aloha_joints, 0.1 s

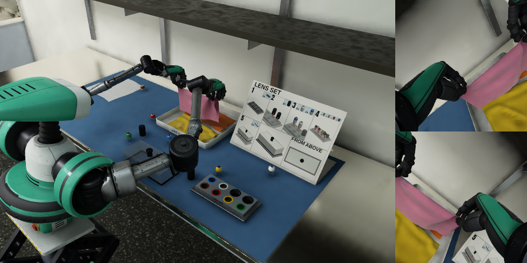R joints 105 29 -77 67 -120 54 -146, 751 -108 197, 36 10 -93, 91 17 37, 0, tips 16 42 123, 21 56 125, 4 57 125, -12 50 122, -28 53 109. L joints 96 21 -60 65 47 -63 31, 753 86 193, 34 -8 -94, -92 15 -35, 0, tips 15 -40 124, 21 -53 126, 4 -52 124, -13 -47 122, -28 -49 109. Torso joints 208. Base. Camera -289 -949 906, 62 56 -55, 67 -75 0
[1.681, 0.369, -1.045, 1.133, 0.817, -1.098, 0.539, 0.00, 0.015, -0.040, 0.124, 0.021, -0.053, 0.126, 0.004, -0.052, 0.124, -0.013, -0.047, 0.122, -0.028, -0.049, 0.109, 1.840, 0.500, -1.339, 1.178, -2.091, 0.950, -2.541, 0.00, 0.016, 0.042, 0.123, 0.021, 0.056, 0.125, 0.004, 0.057, 0.125, -0.012, 0.050, 0.122, -0.028, 0.053, 0.109, 0.208, 0.000, 0.000, 0.000]

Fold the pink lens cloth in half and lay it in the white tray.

[1.663, 0.344, -1.050, 1.071, 0.771, -0.997, 0.529, 0.00, 0.016, -0.055, 0.118, 0.020, -0.042, 0.122, 0.004, -0.049, 0.123, -0.013, -0.047, 0.122, -0.027, -0.050, 0.109, 1.813, 0.470, -1.343, 1.109, -2.129, 0.853, -2.547, 0.00, 0.017, 0.055, 0.118, 0.020, 0.047, 0.122, 0.004, 0.052, 0.123, -0.012, 0.051, 0.122, -0.028, 0.053, 0.109, 0.208, 0.000, 0.000, 0.000]
